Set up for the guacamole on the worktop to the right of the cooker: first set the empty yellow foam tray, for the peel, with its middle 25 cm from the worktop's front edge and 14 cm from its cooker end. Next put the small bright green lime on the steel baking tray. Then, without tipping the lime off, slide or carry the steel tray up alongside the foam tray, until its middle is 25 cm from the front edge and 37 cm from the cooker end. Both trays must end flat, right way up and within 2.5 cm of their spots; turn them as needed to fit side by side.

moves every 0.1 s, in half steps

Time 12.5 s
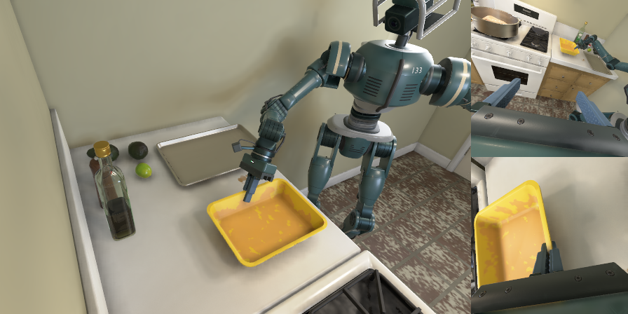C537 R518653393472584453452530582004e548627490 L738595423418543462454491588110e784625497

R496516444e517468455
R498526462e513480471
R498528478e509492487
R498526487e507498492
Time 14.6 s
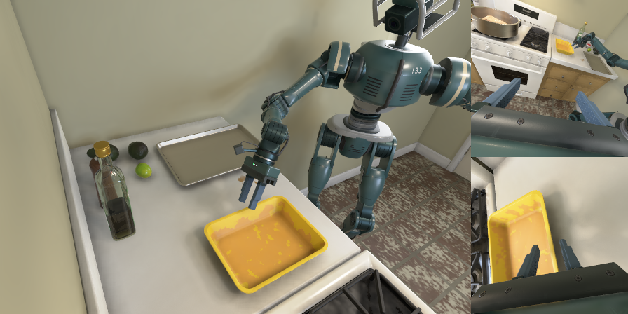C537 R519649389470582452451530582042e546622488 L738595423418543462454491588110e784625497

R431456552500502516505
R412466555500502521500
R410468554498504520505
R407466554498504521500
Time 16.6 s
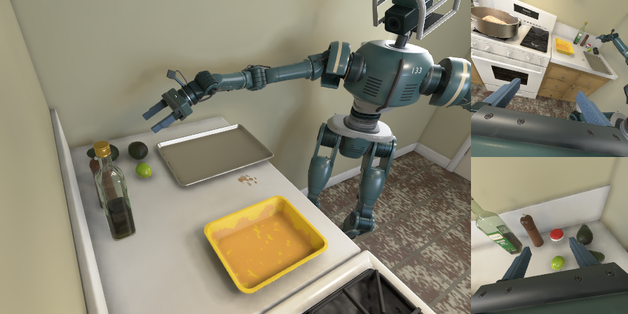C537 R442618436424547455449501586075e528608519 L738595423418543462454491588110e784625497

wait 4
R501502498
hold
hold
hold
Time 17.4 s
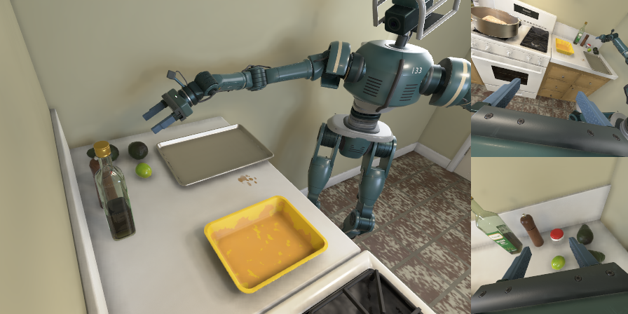C537 R442618436424547455449501586075e528608519 L738595423418543462454491588110e784625497

R500502500 L500504500
R500512500e501518498 L500514500e500512500
R500528500e501534498 L500528500e500528500
R500542500e500542500 L500540500e500540500
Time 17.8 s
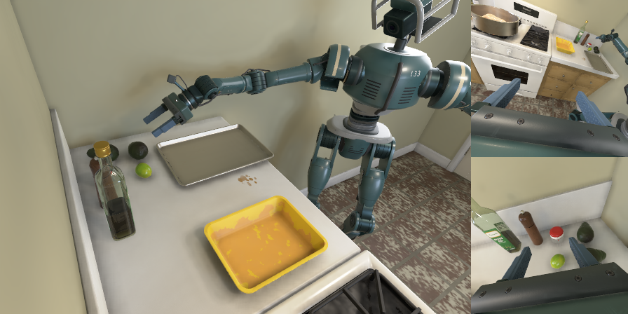C537 R442622436424547455449501586075e529611519 L738600423418543462454491588110e784628497

R500550500e501546503 L500550500e499548502
R500556500e501548503 L500556500e496552503
R500548500e500546500 L500548500e497546501
R500540500e500542500 L500540500e500540500
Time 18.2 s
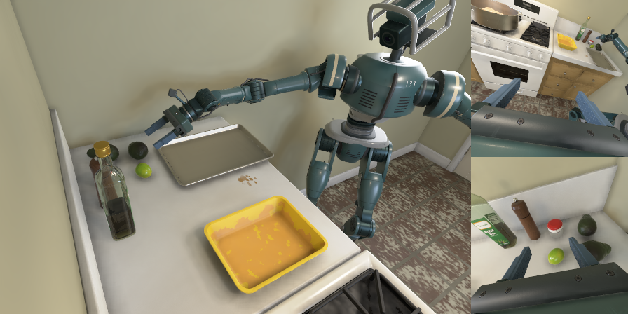C537 R442633436424547455449501586075e529621519 L738611423418543462454491588110e784639497

R500542500e500542500 L500540500e500540500
R500540500e500540500 L500540500e500540500
R500538500e500538500 L500538500e501538498
R500538500e500540500 L500538500e500540500
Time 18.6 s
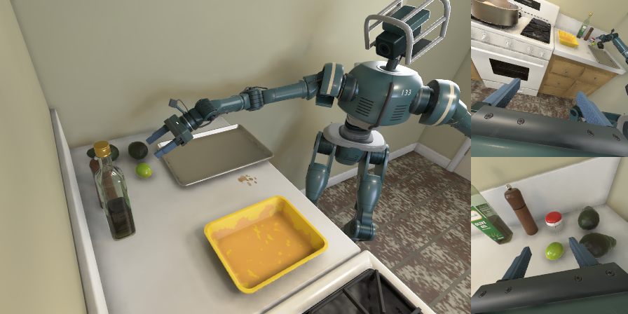C537 R442642436424547455449501586075e529630519 L738619423418543462454491588110e784648497

R500538500e500540500 L500538500e500538500
R500538500e500538500 L500536500e501538498
R500528500e498536499 L500528500e503532495
R500514500e498522499 L500514500e504518497
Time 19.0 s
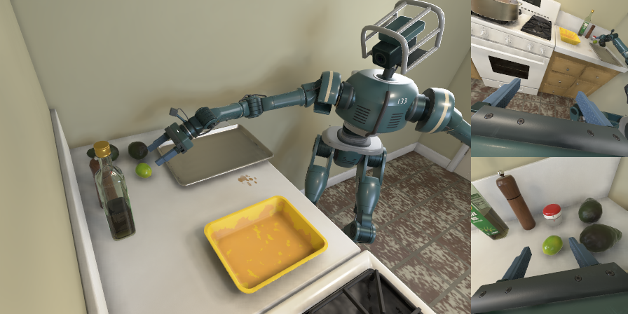C537 R442649436424547455449501586075e529639519 L738626423418543462454491588110e784656497

Le501504498
hold
hold
hold
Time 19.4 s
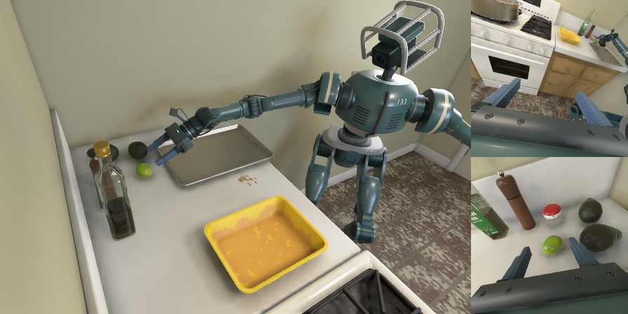C537 R442649436424547455449501586075e529639519 L738626423418543462454491588110e784656497

R491516495
R481532490503500499496
R473540483504500497500
R470540484502502496496
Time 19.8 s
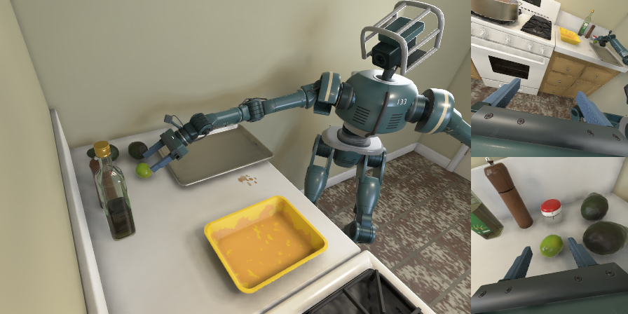C537 R438656433425549456449500586068e530640513 L738626423418543462454491588110e784656497

R472536485
R474530486
R477522488
R485514490
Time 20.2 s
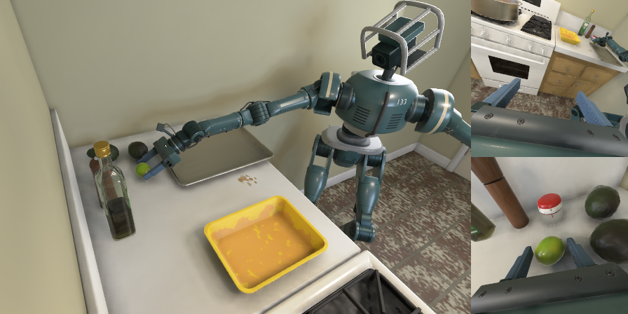C537 R432662431425550456450500586068e533637501 L738626423418543462454491588110e784656497

R494508494
R498504499500500500497
R499500502500500500497
R500500500500500500497
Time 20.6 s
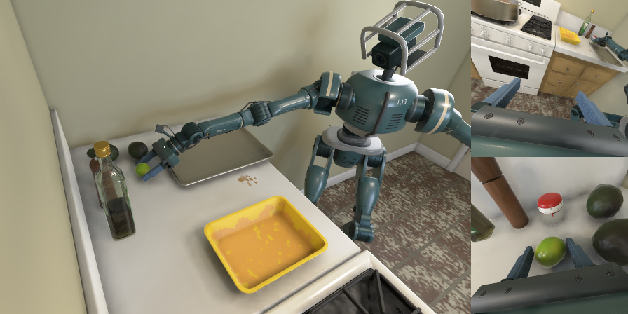C537 R432662430425549456450500586062e534635498 L738626423418543462454491588110e784656497

hold
R500500500500500500497
hold
R500500500500500500497
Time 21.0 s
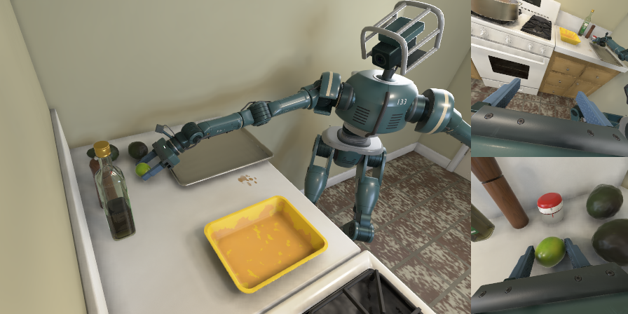C537 R432662430425549456450500586056e534635498 L738626423418543462454491588110e784656497

hold
R500500500500500500497
hold
R500500500500500500497
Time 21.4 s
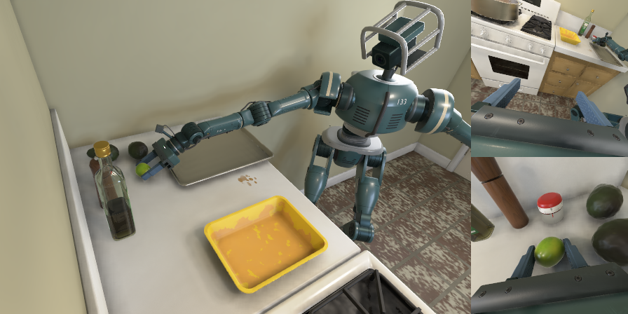C537 R432662430425550456450500586053e534635498 L738626423418543462454491588110e784656497

hold
R500498500500500500497
R504488502500500500497
R509474505500500500497
R510468507500500500497
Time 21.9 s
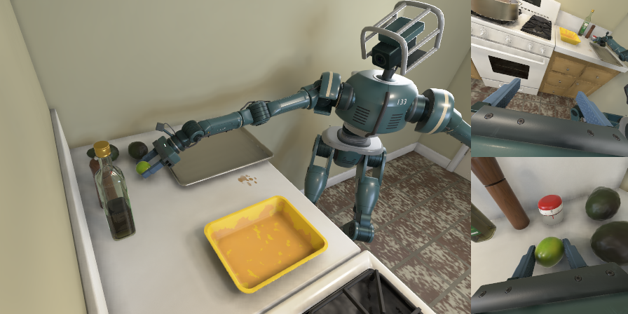C537 R433660431425550456450500586052e533636501 L738626423418543462454491588110e784656497

R510466507500500500497
R509474505
R507482504500500500497
hold
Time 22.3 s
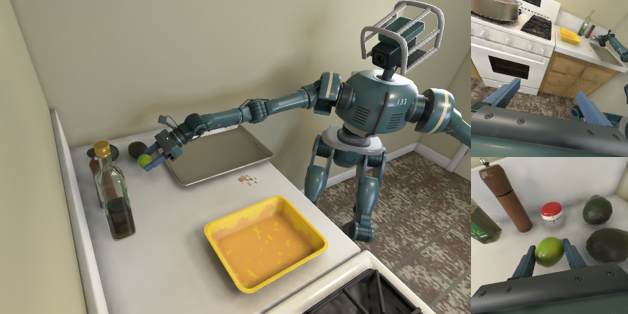C537 R435654432425550456450500586051e531637505 L738626423418543462454491588110e784656497

hold
hold
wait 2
R498498499
hold
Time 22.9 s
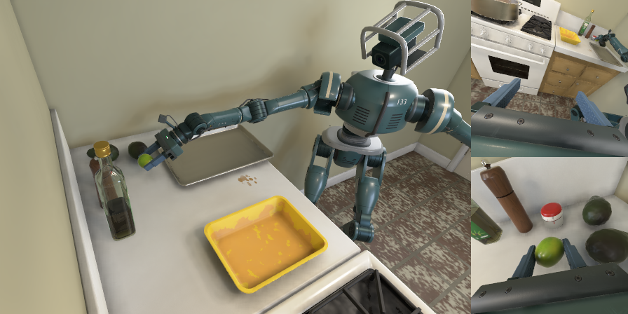C537 R434654432425550456450500586051e531636505 L738626423418543462454491588110e784656497

R500498500
hold
hold
R518502509503500495500
R540502519508500489500
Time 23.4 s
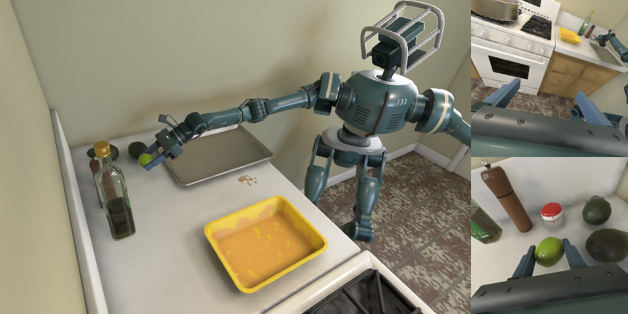C537 R436654432426551457450500586051e531637507 L738626423418543462454491588110e784656497

R564502530513500480500
R582504537516500475500
R591504542515498472500
R590506544516498470500
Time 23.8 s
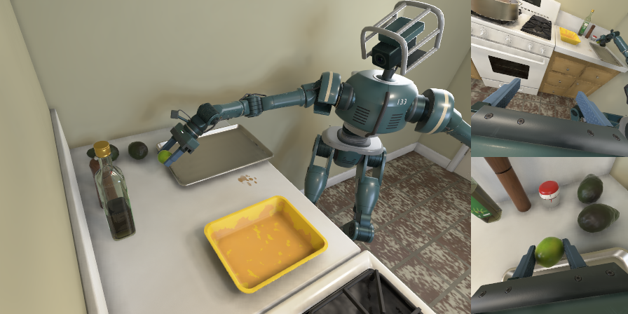C537 R452654440435567462450500586051e528637521 L738626423418543462454491588110e784656497

R581508539516500475500
R567512532513500480500
R547522523508500486500
R531530514505500491500
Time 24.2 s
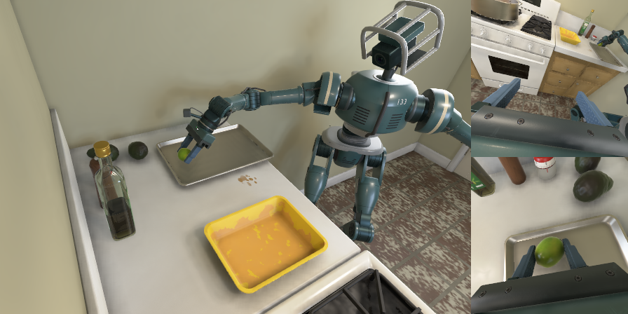C537 R466657447446578469449500586051e527635529 L738626423418543462454491588110e784656497

R519530508503500495500
R511522506
R505512503
hold
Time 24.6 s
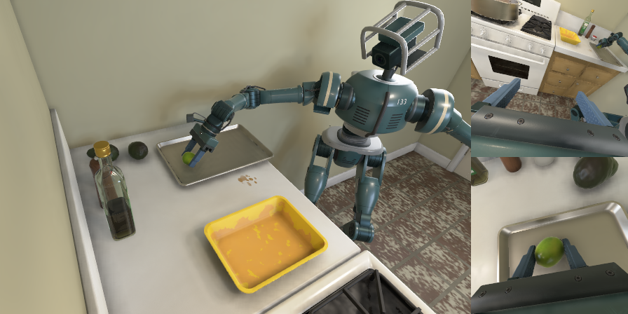C537 R469662448448580470449500586051e527635532 L738626423418543462454491588110e784656497

R500502500
hold
hold
hold
R500498500e501512494
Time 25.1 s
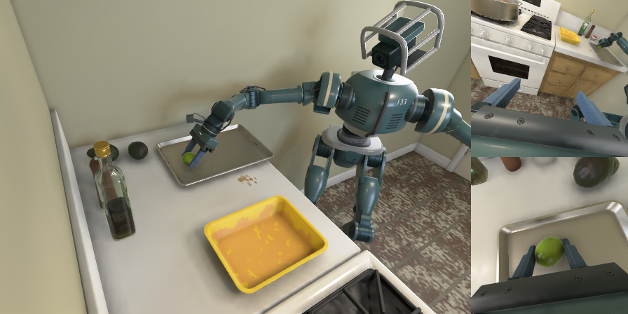C537 R469662448448580470449500586051e527635532 L738626423418543462454491588110e784656497

Re504526488
Re507536483 L500500500
Re509536484
R498498499e511540479
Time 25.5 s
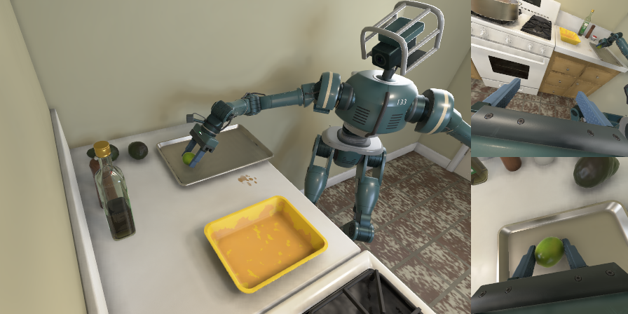C537 R469662448448580470449500586051e528641529 L738626423418543462454491588110e784656497

Re513540475
Re515542472
Re516540470
hold
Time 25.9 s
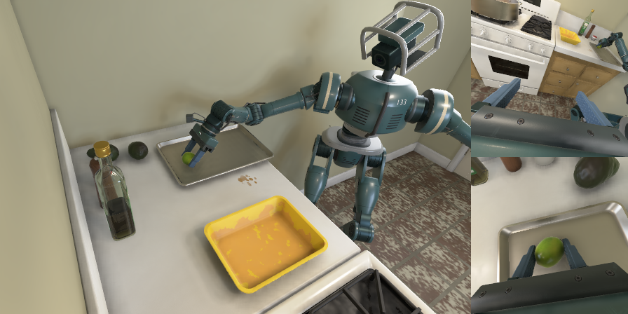C537 R469662448448580470449500586051e531650523 L738626423418543462454491588110e784656497

hold
hold
R500500500500500500516
hold
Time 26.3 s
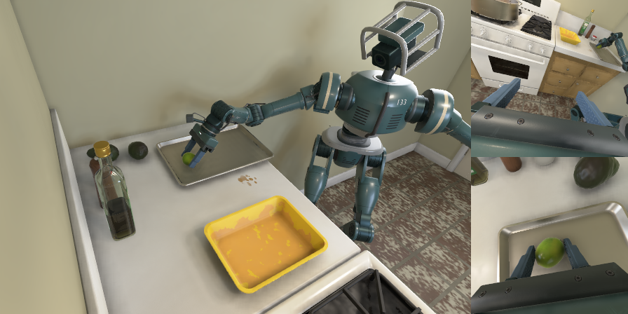C537 R469662448448580470449500586060e531651523 L738626423418543462454491588110e784656496

hold
hold
R502490501
R507470504
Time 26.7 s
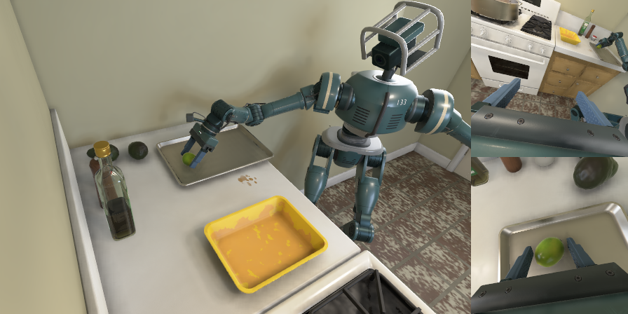C537 R469660448448580470449500586067e531650523 L738626423418543462454491588110e784656496

R510448507
R510434515e487464507
R497444535497500496491e487464529
R479472564493500492500e490478552
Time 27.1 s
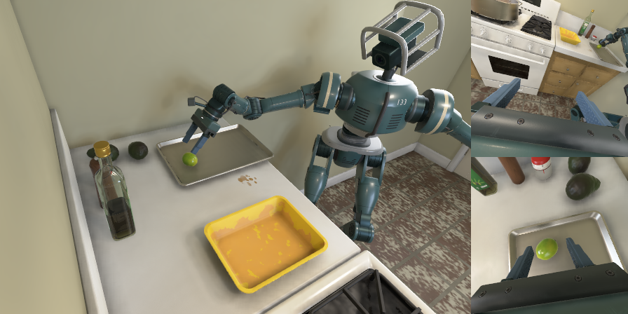C537 R469648454449580469449502586060e529644525 L738626423418543462454491588110e784656496

R465498581492498489484e495490563
R460510587492498489500e503506558
R459516585492500489492e508518541
R460526583492500489500e510526528
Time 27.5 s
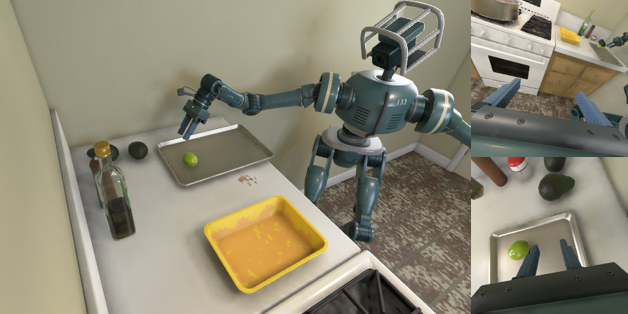C537 R461651473457582463449512585041e529645537 L738626423418543462454491588110e784656497

R465528574492500489495e510524519
R471526562495500493500
R478520545496500495500
R484516530497500496500
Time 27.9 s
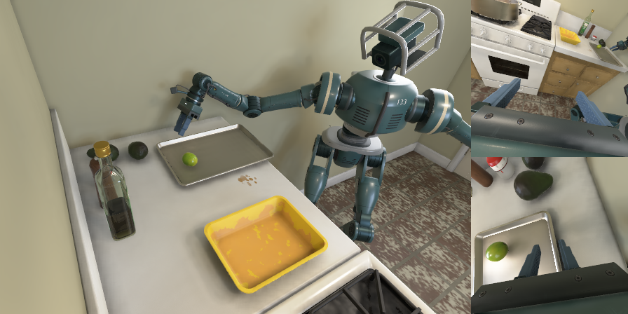C537 R455656485462583459450519584036e531649540 L738626423418543462454491588110e784656497

R491510516
R496504507
R499500502500500500497
R500500500
